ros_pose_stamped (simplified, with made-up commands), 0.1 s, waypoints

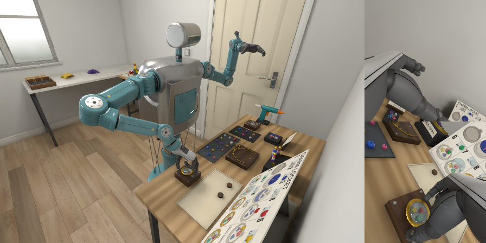R 399 -279 49, -1 -1 -100, 90 44 -1, 46, tips 15 4 125, 15 87 125, 6 44 74. L 354 347 497, 45 -86 -24, -89 -46 -2, 96, tips 15 12 123, 21 -106 124, 4 -106 125. Base. Camera 783 -726 636, -59 64 -49, 73 68 0
right_pose: {position: {x: 0.3989, y: -0.2790, z: 0.0492}, orientation: {x: -0.530, y: -0.848, z: 0.006, w: 0.002}}
right_gripper: {position: 0.0462}
right_thumb: {thumb_x: 0.0150, thumb_y: 0.0039, thumb_z: 0.1248}
right_index: {index_x: 0.0151, index_y: 0.0868, index_z: 0.1252}
right_middle: {middle_x: 0.0063, middle_y: 0.0435, middle_z: 0.0743}
left_pose: {position: {x: 0.3535, y: 0.3471, z: 0.4974}, orientation: {x: 0.669, y: -0.413, z: 0.532, w: 0.314}}
left_gripper: {position: 0.0960}
left_thumb: {thumb_x: 0.0151, thumb_y: 0.0119, thumb_z: 0.1231}
left_index: {index_x: 0.0212, index_y: -0.1056, index_z: 0.1243}
left_middle: {middle_x: 0.0041, middle_y: -0.1061, middle_z: 0.1253}
base: {forward: 0.0000, left: 0.0000, turn_left: 0.000}

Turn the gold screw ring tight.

right_pose: {position: {x: 0.4005, y: -0.2789, z: 0.0500}, orientation: {x: -0.455, y: -0.890, z: 0.001, w: 0.003}}
right_gripper: {position: 0.0454}
right_thumb: {thumb_x: 0.0149, thumb_y: 0.0031, thumb_z: 0.1247}
right_index: {index_x: 0.0150, index_y: 0.0856, index_z: 0.1251}
right_middle: {middle_x: 0.0063, middle_y: 0.0436, middle_z: 0.0739}
left_pose: {position: {x: 0.3534, y: 0.3470, z: 0.4978}, orientation: {x: 0.669, y: -0.413, z: 0.533, w: 0.313}}
base: {forward: 0.0002, left: 0.0000, turn_left: 0.001}
